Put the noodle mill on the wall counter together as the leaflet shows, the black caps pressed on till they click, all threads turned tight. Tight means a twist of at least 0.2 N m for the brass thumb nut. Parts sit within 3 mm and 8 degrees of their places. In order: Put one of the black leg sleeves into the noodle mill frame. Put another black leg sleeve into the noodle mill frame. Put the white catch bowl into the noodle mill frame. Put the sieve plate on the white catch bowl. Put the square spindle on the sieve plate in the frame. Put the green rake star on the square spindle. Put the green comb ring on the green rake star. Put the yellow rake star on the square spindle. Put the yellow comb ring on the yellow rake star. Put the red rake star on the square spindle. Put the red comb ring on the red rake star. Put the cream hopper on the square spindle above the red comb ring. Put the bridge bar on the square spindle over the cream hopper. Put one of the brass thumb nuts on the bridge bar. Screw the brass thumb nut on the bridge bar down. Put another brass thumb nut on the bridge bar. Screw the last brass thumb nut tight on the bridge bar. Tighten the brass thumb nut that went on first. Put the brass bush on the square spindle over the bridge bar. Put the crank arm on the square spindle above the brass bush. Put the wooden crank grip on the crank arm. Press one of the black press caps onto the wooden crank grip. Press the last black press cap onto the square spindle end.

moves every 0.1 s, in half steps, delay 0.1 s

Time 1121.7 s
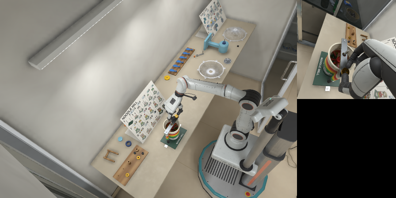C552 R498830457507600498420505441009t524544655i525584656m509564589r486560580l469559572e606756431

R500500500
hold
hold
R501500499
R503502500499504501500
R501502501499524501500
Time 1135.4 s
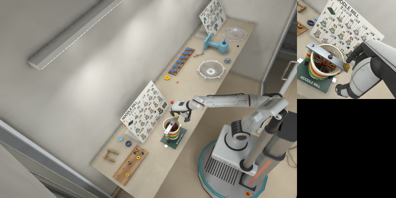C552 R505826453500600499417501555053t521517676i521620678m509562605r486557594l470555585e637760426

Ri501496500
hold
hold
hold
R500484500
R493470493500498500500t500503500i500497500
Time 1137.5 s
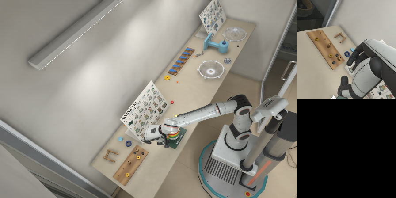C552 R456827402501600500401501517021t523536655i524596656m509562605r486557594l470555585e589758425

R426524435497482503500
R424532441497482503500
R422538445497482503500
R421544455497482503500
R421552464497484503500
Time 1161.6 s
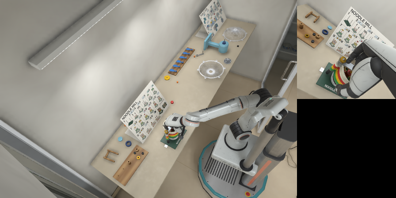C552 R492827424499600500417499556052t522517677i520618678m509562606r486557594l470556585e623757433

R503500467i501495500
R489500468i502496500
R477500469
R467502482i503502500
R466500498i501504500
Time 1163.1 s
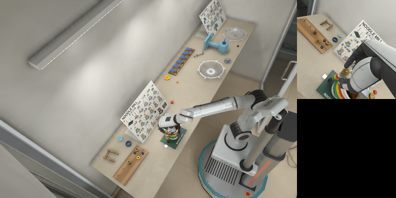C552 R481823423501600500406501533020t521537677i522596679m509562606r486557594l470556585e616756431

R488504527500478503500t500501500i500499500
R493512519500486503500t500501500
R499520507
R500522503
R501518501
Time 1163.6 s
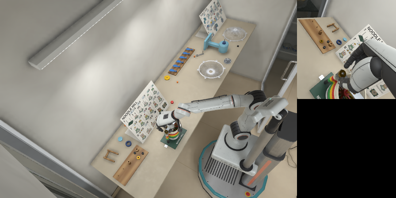C552 R479826428500600500402500519019t521538677i522595679m509562606r486557594l470556585e615756430

hold
hold
hold
Rt500505500i500493500
hold
Rt500505500i500492500
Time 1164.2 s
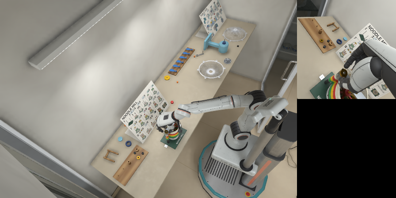C552 R478828428500600500402500519017t521539677i522594679m509562606r486557594l470556585e614756430

Rt500500499i500492499
Rt500507498i501492498m500500499r500500499l500500499
Rt500508498m500500497r500500497l500500498
Rt500510498i501494498m500500496r500501496l500500497
Rm500500495r500501496l500500496
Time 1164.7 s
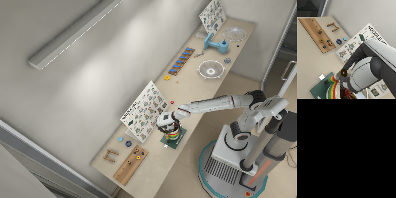C552 R478828428500600500402500519011t522542676i522586678m509562605r486557593l470556584e614756430

R501500501500508500500t500508498
R501500501500524500500
R501500501500536500500i501494498
R501500501500542500500t501508499i501493498r500500499
R501500501500542500500t502509498i501492497m500500499l501501499
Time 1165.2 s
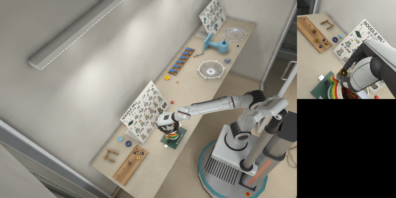C552 R479828428500600499406500535010t521543676i522586678m509562600r486558589l469556580e614756430

R501500501500540500500t502510498i501491498m500500498r500501499
R501500501503542500500t502511497i501490497r500501498
R501498501501542499500t502513497m500500498l500500499
R501500501501542499500i502489497m500500498
R501500501501540499500t502514496i502488496r499500499l500500499
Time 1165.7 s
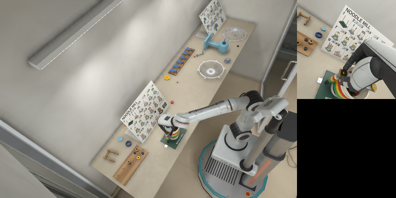C552 R479828428499600499427500569009t521543676i522585678m509563598r486559587l470557579e608756429

R501500501501532499500t501507498i501494498
Rt501500500i499500500m500500501r500500501l500500501
Rt501499500i499501500r501500501
Rt501499500i499502500
Rt501499500i500502500l501500500
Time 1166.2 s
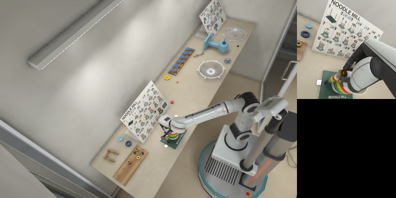C552 R479828428500600500444500583012t520541677i522586678m509563598r487558587l469557579e602756428

Rt501498500i500503500
Rt501495500i499509500m500500502r499499502l501499502
Ri499510500m500500503r499500503l500500502
Rt501498500i499506500m500500503r500499504l500500502
Rt501502500i500501500m500500503r500500503l500500503
R503498500500486500500i500498500m499500503r500500503
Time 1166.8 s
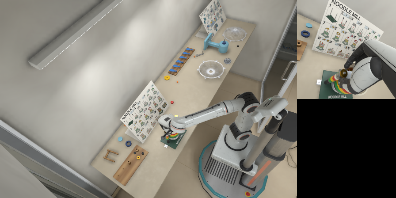C552 R479828428500600500444500583022t521536677i521596678m509563601r486558590l469556581e602756428

R501498501500458500500t500502500r500500502
R501496501499438501500m500499502l501499501
R501498501499432501500m500499502
R503498500499432501500
R501498501499438501500
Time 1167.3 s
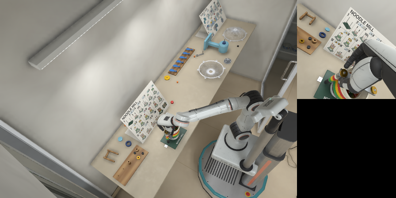C552 R479828428501600500416501554018t521539677i522594678m509562605r486557593l470555584e610756430

R500496503497446503500
R500496503497470503500
hold
hold
Rt500503500i500496500
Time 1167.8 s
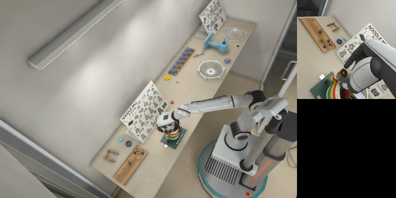C552 R478828428500600500402500519018t521538677i522594678m509561605r486557593l470555584e614756430

Rt500505500i500495500
Ri500495500
Rt500499500i501494500
Rt500499500i501494500
Rt500501500i500498500
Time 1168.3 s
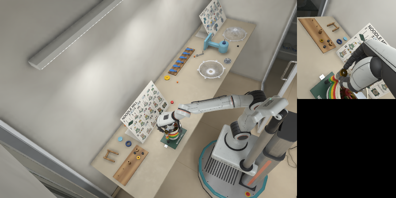C552 R479828428500600499402500519013t522541677i522589678m509562605r486557593l470555584e614756430

R501500501500498500500t500510498i500495498m500500498r499500499l500500499
Rm500500497r499500498l500501498
Rt500510498i500494498m500500496r500500497l500501497
hold
R501500501500504500500m500500498r500501498
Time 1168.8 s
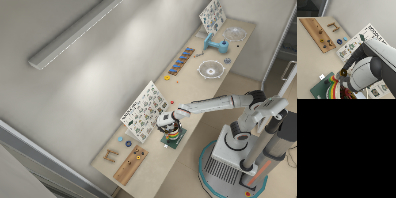C552 R479828428500600499402500519011t522542677i522586678m509562603r486557591l470556582e614756430

R501500501500520500500
R501500501501534501500m500500499
R501500501501540501500
R501500501500542500500t502509498i501493498m500500498r500500499l501500499
R501498501500542500500
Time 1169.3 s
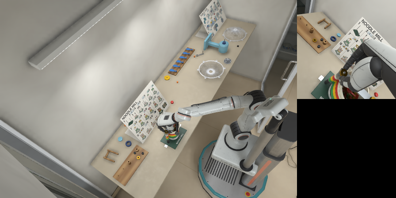C552 R479828428500600499408500539010t521543677i522586678m509562601r486558590l470556581e614756430

R501498501501540499500t502511498i501491498m500500498r500500498l500500498
R501500501501540499500t502512497i501490497m500500498r500501498
R501498501501542499500
R501500501501540499500t502514496i502488496m500500498r500501498l501501499
R500498500500538500500t501510498i501492498r500500499
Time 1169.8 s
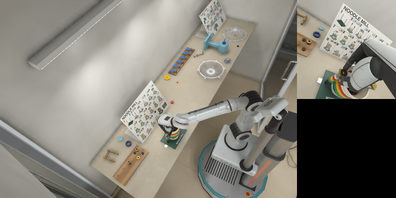C552 R479828428499600499430500572009t521543677i522585678m509563598r486559587l469556579e607756429

R501498501500522500500t500503499i500498499m500499500r500499500l500499500
Rt501500500i500501500m500500501l500499501
Rt502499500i500502500r500500501
Rt501498500i499502500
Rt501498500i499503500
Rt501496500i499507500m500500501r500500501l500500501
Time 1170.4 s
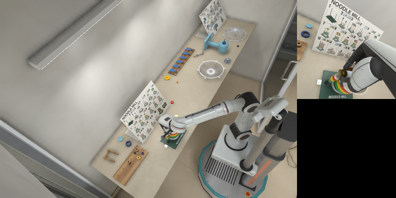C552 R479828428499600499444500583013t520540677i522587678m509563598r486558588l469556579e602756428

Ri499507500m500500503r500500503l500500502
Rt501499500l500500502
Ri500501500m499500503r500500503l501500502
Rt500501500m499500503r499500503l501500502
Rt500501500l501500502
Rm500499502r500499502l500500502
Rm500499502
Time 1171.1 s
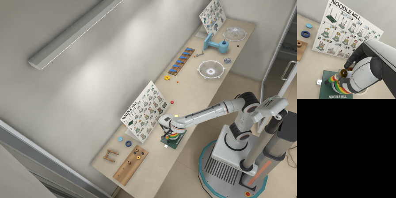C552 R479828428500600499444500583018t521539677i522594678m509562604r486558593l470556584e602756428

hold
R501498501500494500500
R501498501500468500500
R501496501500444500500
R503496500500434500500m499500500
R503498500497432500500
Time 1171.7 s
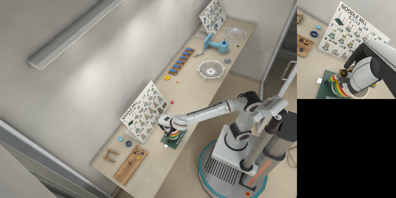C552 R479828428500600500427500568018t521539677i522594678m509561605r486557594l469556584e607756429

R501500501497436500500i501500500
R501498501497442503500
R501498501499460504500
hold
R501498501499496501500
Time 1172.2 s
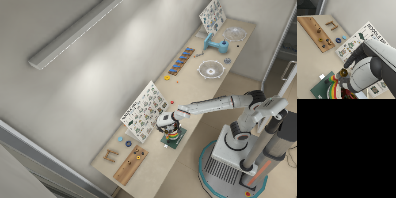C552 R479828428501600500402501520018t521539677i523594678m508561605r486557594l469556584e614756430

Rt500502500
Rt500506500i500497500
hold
Rt500501500i500497500
Ri500496500
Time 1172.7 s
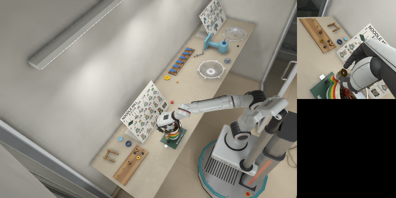C552 R479828428500600499402500519014t522542677i523592678m508561605r486557594l469556584e615756430

Rm499501501
Ri501496500
Ri500495500
hold
Rt500509498i499495498m501500499r500500499
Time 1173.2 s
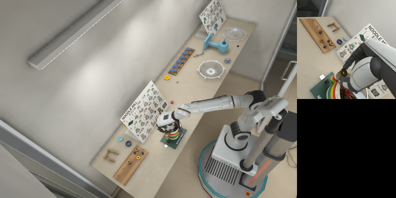C552 R479828428500600499402500519013t522541677i524588678m507562606r486557594l469556584e615756430

Rm501500497r500500498l501500498
Rt500510498i500494498m501500496r500500497l501500497
Rt501510498i500493498m501500496r500501496
Rt501511498i501492498m501499496l500500497
R501498501500502500500i501491497m500499496r500501497
R501500501500512500500t501512497i501490497m500500497l500501498
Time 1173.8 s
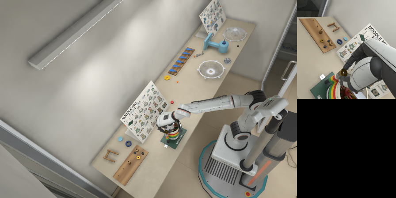C552 R479828428500600499402500519010t521543677i522587678m509562601r486558589l470556581e615756430

R501500501500524500500
R501498501500532500500t501514496i502488497m500500498r499500498l501501499
R501498501500534500500
R501498501501534501500t501515496i502486496m500500498r500501498l500500498
R500498503503534500500
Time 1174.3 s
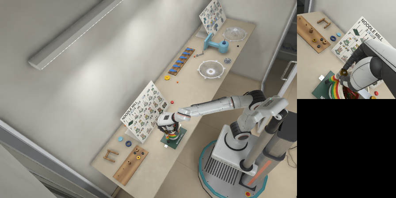C552 R479828428500600499408501540009t521544677i523586678m509562597r486558587l470557579e613756430

R500498503501534499500t501517495i502484495m500500498r500501498
R501498501501534499500
R503498503500534500500t501520494i502483494m500500498l501501499
R501498501500534500500
R501498501501534499500t502521493i503481493m500500498r500501498l501501499
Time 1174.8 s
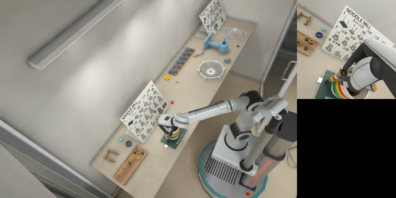C552 R479828428499600499426500568008t521544677i522585678m509562595r486559584l469557577e608756429

R503498503501532499500t501520494i503482494l500500499
R503498503501522499500t500509498i501492498m500500499r500500499
Rt500500501i500501500m500500501r500499501l500500501
Rt500499500
R501500501499500499500t500499500i499502500r500500501
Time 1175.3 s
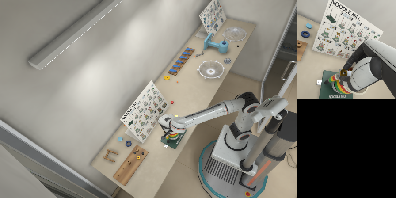C552 R479828428500600500444500583010t521543677i522586678m509563593r486559583l469558576e602756428

R501500501t500499499i499502500
Rt500497500i499504500
Rt501496500i500507500m500499504r500499503l500500502
Rt501497500m499499507l500500503
Rt501499500i500503500m499500507l500499502
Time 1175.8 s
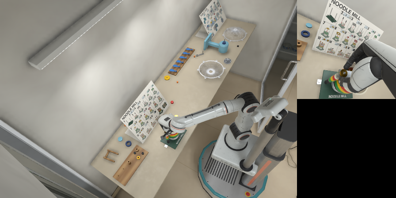C552 R479828428500600499444501583016t521539677i522591678m509562595r486559585l469558577e601756428

Rt500501500m500500506r500500503l500500502
Rm500500503l500500502
Rm500500503r500500503l500500502
Rr500500503l500500502
Rl501500502
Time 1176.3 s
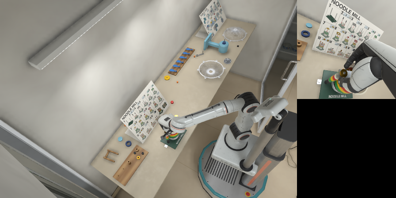C552 R479828428500600499444501583018t521539677i522595678m509561604r486558590l469558581e601756428

Rr500499502l501499502
R501498501500480500500r500499502
R501498501500452500500
R503496503499436501500l501499501
R503496503499430501500
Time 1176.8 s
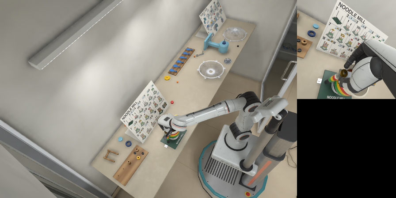C552 R479828428501600500431501572018t521539677i522595678m509561605r486557593l469557583e605756429

R501498501499434501500
R501498501499438504500
R501496501499452504500
R501494501497474503500
R501498501
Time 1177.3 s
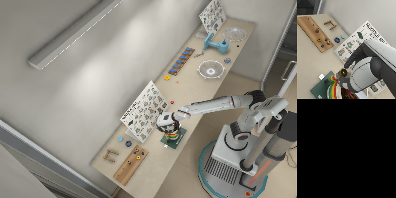C552 R479828428501600500402501522018t521539677i522595678m509561605r486557594l470556584e614756430

R501500501499500501500
Rt500506500i500496500
R501498501i500495500
Rt500506500
Rt500500499i500495500
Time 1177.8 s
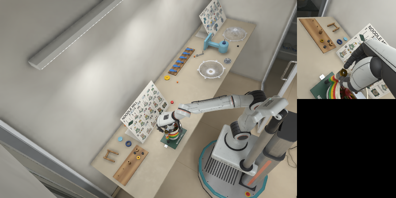C552 R479828428500600499402500519013t521542677i522592678m509561605r486557594l470556584e615756430

Ri500495500
Ri500495500
Rt500503499i500497499
Rt501515497i502488496m500500498r500500497l500500498
Rt502525493i504478492m500500495r500500496l500500496
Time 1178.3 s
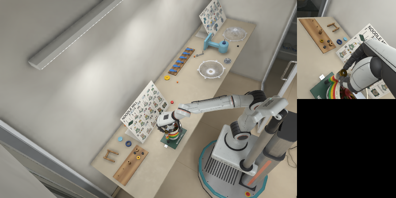C552 R479828428500600499402500519011t521542676i522587678m509562605r486557594l470556584e615756430

Rt503529491i505474490r500500496l501500496
Ri504474490m500500495r500500496l501501496
Rt503528491i503473490m500500496r500500496l501501497
Rm500500496r499500496l501501497
Rm500500496r499501496l500501497
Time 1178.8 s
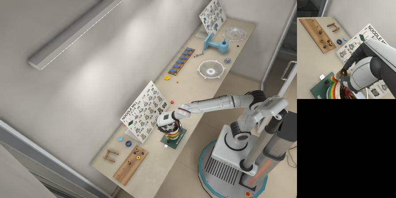C552 R479828428500600499402500519007t521545676i522585678m509562598r486557587l470557578e615756430

R503500503500506500500m500500496r500501496l500501497
R503500503500520500500m500500496r500501496l500501497
R503500503500530500500m500500496r500501497l500501497
R501500501500534500500
R501500501501534499500m500501497r499502498
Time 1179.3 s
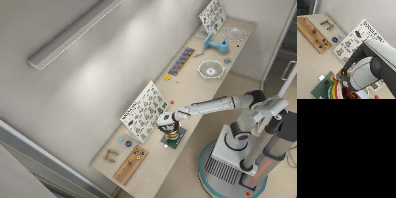C552 R479828428500600499406500534008t521545676i522585678m509562592r486558581l469559573e614756430

R501500501501534499500
R503498503501534501500
R503498503501534501500m500501499r500502499
R503500503501534499500
R501500501500536497500
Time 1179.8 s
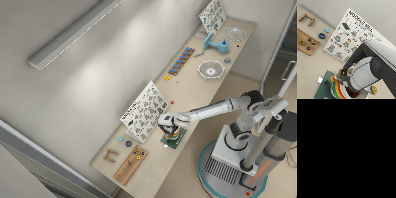C552 R479828428499600499422500563008t521545676i522585678m509564589r486560580l469559573e610756430

R503500503501534499500
R503498503501534499500
R503500503501528499500t503517495i503484494
R503500503500516500500t501503499i500497499
R503498503t502499500i500501500
